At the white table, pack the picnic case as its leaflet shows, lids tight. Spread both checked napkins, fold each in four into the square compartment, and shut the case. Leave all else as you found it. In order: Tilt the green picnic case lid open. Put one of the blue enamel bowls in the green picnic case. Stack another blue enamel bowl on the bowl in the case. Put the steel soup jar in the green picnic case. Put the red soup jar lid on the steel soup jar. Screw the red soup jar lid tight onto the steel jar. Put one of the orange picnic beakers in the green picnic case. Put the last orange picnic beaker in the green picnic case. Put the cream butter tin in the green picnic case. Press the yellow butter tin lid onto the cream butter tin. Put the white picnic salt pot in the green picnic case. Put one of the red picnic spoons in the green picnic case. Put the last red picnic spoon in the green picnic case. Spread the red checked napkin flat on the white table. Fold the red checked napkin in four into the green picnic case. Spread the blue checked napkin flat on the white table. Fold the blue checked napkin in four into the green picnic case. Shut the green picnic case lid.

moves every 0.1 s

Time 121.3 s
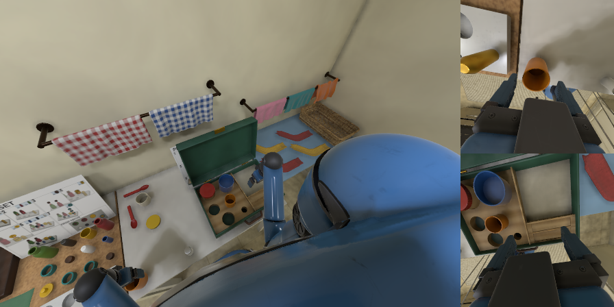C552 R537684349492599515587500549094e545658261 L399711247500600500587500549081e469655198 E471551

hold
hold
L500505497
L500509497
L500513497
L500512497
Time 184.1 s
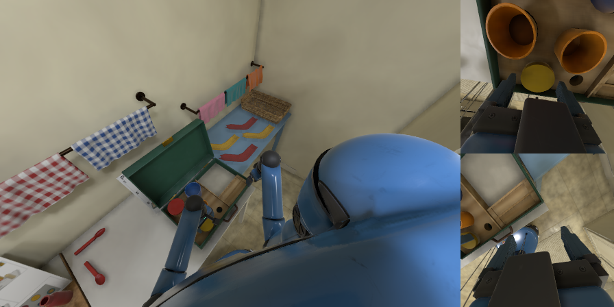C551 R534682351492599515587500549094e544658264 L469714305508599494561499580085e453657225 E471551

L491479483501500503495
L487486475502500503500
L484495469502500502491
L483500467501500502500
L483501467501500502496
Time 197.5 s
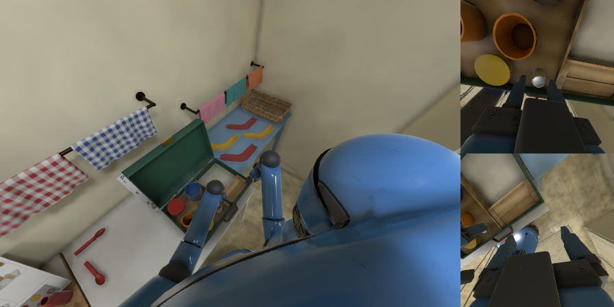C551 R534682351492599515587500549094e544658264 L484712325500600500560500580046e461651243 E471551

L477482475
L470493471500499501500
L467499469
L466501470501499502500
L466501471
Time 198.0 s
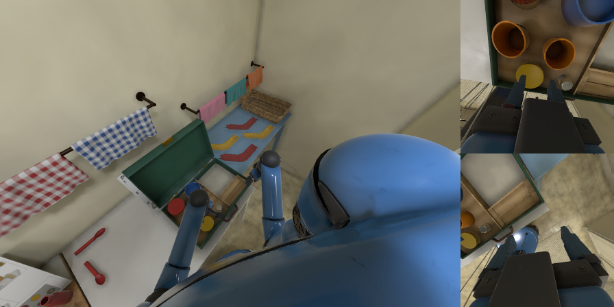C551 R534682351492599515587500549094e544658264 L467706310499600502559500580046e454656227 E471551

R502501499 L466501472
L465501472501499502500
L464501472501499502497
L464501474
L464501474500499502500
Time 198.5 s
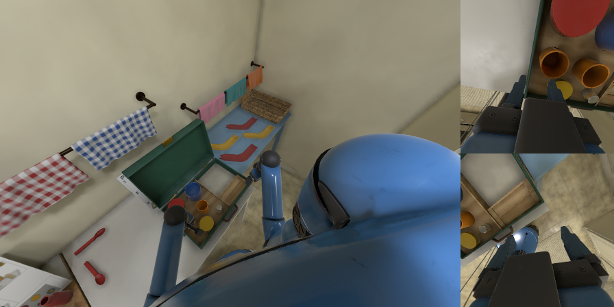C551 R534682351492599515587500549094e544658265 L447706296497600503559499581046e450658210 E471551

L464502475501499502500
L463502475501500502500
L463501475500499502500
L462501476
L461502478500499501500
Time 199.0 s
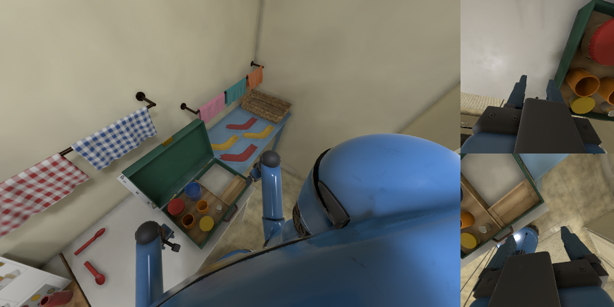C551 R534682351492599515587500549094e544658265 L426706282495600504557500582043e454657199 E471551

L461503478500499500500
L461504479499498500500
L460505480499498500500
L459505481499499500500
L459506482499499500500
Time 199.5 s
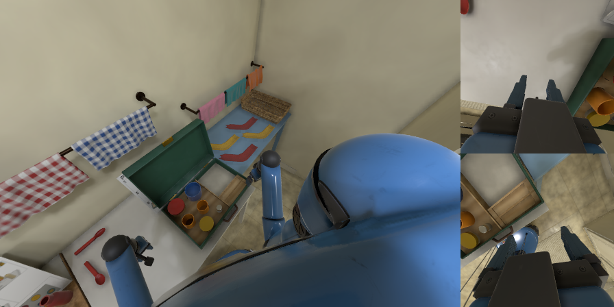C551 R534682351492599515587500549094e544658265 L404708271497600503555499583043e458657202 E471551

L458506483499498500500
L458507484
L457508485499499500500
L457508486499499499500
L457508486499498499500
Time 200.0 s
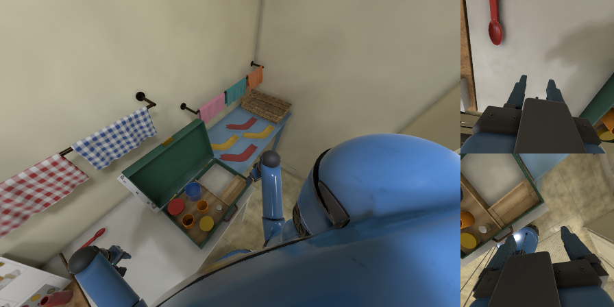C551 R534682351492599515587500549094e544658264 L381711263498600502553499585043e450658211 E471551

L457509487499498500497
L457509488499499500500
L458509488499499500500
L458510489499499500500
L458511490
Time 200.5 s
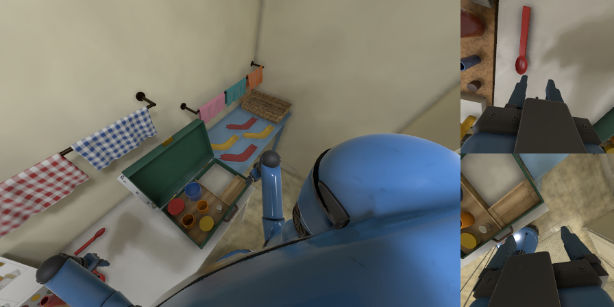C551 R534682351492599515587500549094e544658264 L357717257500600500551500586040e433656219 E471551

L461512493
L467514495
L479516496
L491517497
L498514498
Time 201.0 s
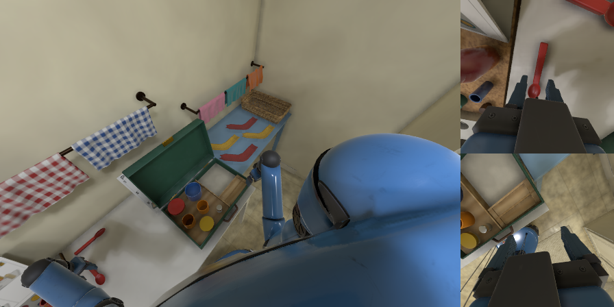C551 R534682351492599515587500549094e544658264 L342725255500600500551500586040e419652223 E471551

L500509499
hold
hold
hold
L502504499
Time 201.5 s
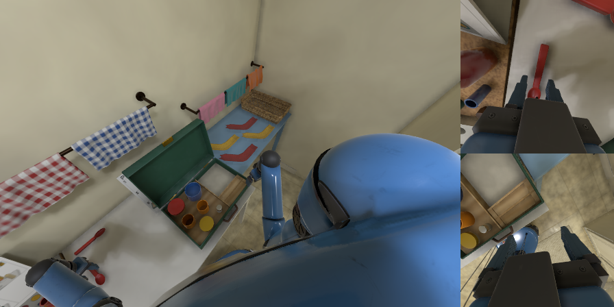C551 R534682351492599515587500549094e544658264 L342727255499600500551501586040e418651223 E471551

L502508499500500499496
L502510499
L502511499501499500495
L502508499
L501504498
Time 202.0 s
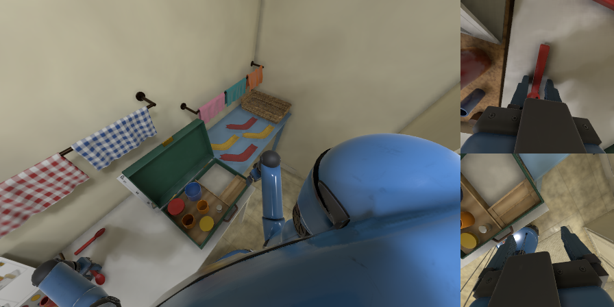C551 R534682351492599515587500549094e544658264 L342732255500600500550500586035e417651223 E471551

L501502498
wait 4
L501500499
hold
hold
L502500499500500500494
hold
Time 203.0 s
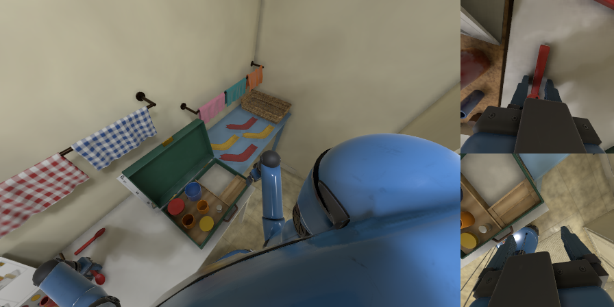C551 R534682351492599515587500549094e544658264 L342733255500600500550500586035e417651224 E471551

hold
L501499498500500500494
hold
L501500498500500500494
hold
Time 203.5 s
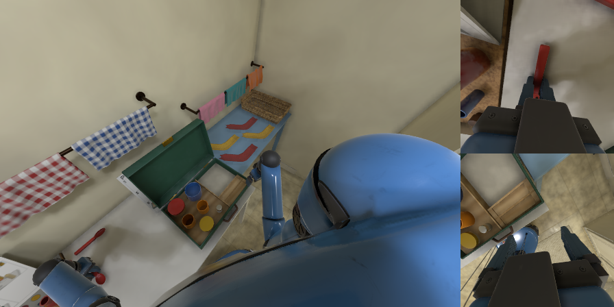C551 R534682351492599515587500549094e544658264 L342733255500600500551500586018e417651224 E471551

L501500499500500500494
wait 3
L501500498500500500495
L501500498500500500504
hold
hold
L502496499
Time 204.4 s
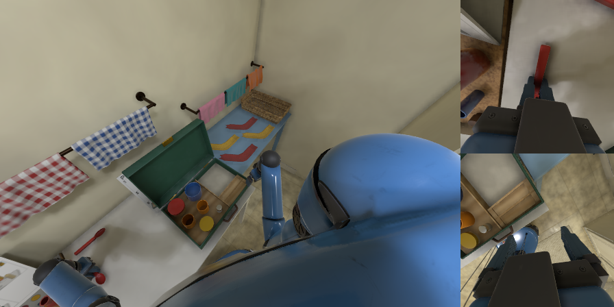C551 R534682351492599515587500549094e544658264 L342733255500600500551500586015e417651224 E471551

L503491499
L505483500
L508476501501500500500
L516473505502495501500
L524473509502489501500
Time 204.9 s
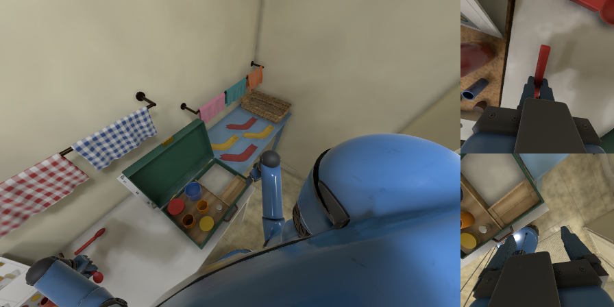C551 R534682351492599515587500549094e544658264 L346722257499600501548499588015e423653222 E471551

L531476513502487501500
L536480516502487501500
L539484518502488501500
L539487519502488501500
L539489520502488501500
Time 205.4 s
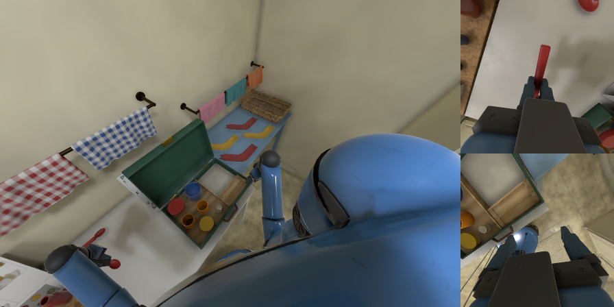C551 R534682351492599515587500549094e544658264 L365711267495600504526498597015e439657218 E471551

L540491521503489501500
L540492522503489501500
L540493523502488501500
L539494524502488500500
L539494524502487499500
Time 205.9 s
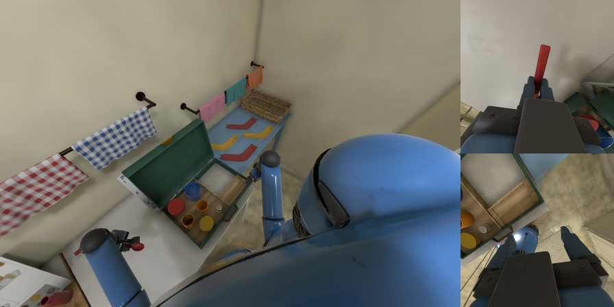C551 R534682351492599515587500549094e544658265 L386706280492599506504494600015e448658213 E471551

L539494525502487498500
L538495527503488497500
L538495528502488497500
L538495528502487497500
L537496529502488497500
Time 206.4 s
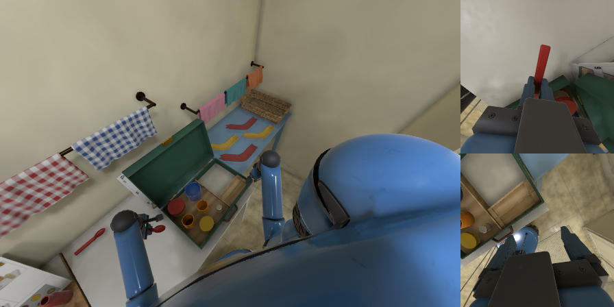C551 R534682351492599515587500549094e544658265 L407702295494600507479491597015e448658215 E471551

L537497529502488496500
L538496529502488497500
L538497528502488497500
L537498529502488497500
L537499529502487497500
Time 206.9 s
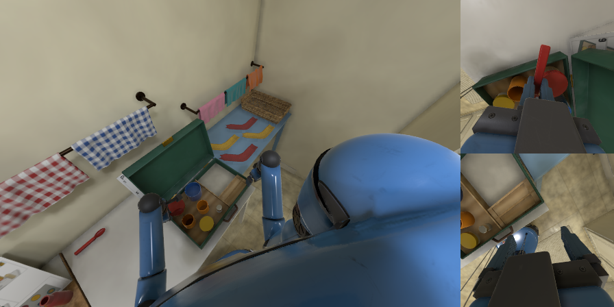C551 R534682351492599515587500549094e544658264 L427700312497600509457490590015e448657224 E471551

L538499528501487497500
L538500527500487498500
L538500527499486498500
L538500526499486498500
L538500525498486499500
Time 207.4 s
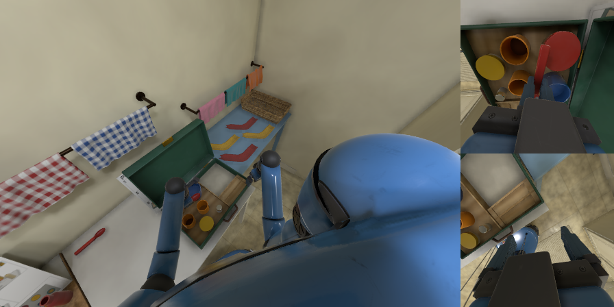C551 R534682351492599515587500549094e544658264 L446700326498600508436493577015e451654239 E471551

L538500525498485499500
L538500526498485499500
L538501525498485498500
L536500523498486498500
L532500520498488499500
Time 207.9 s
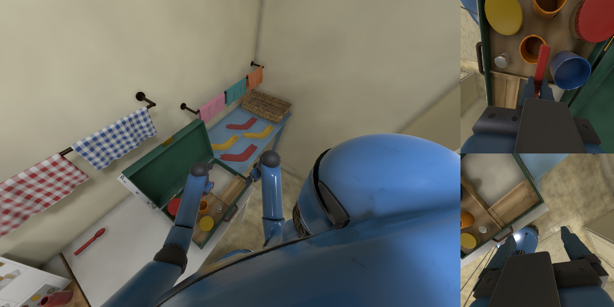C551 R534682351492599515587500549094e544658264 L468700342499600502416498554015e458645257 E471551

L527500515499490499500
L521500511500492499500
L514500507500495500500
L508500503500498500500
L504500500500499499500
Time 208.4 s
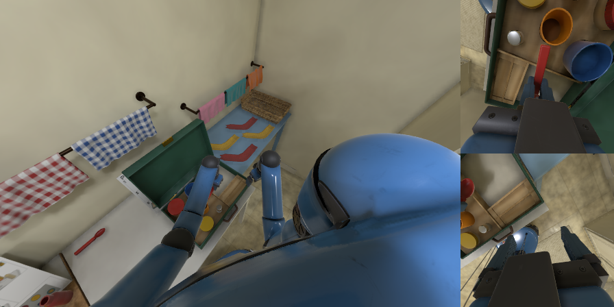C551 R534682351492599515587500549094e544658264 L478701349499600500409499542015e463639266 E471551

hold
hold
hold
B501500495
B506501481
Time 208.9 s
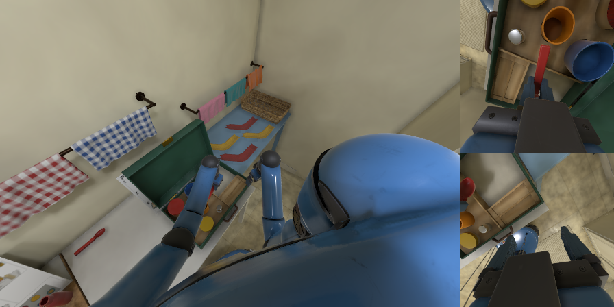C551 R534682351492599515587500549094e544658265 L478701349500600500409500542015e463638266 E471551

B511502464
B514503451
B514503446
B514502449
L494505507 B513503460
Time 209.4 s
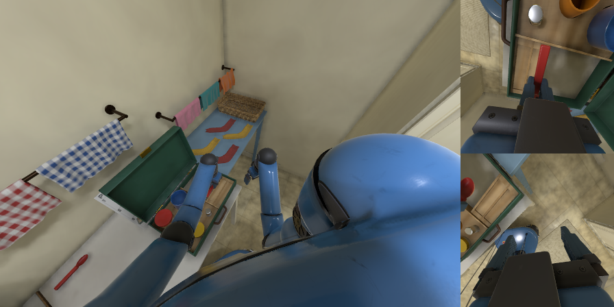C550 R529682359491598515587500549094e537658279 L473699358499600501409499542015e456635281 E471551

L494506507 B509503478
hold
hold
hold
hold
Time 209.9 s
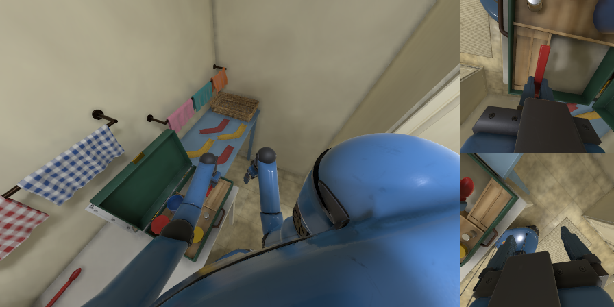C550 R530682359492599515587500549094e539658277 L474701357500600500409500542015e458634279 E471551

hold
hold
hold
hold
hold
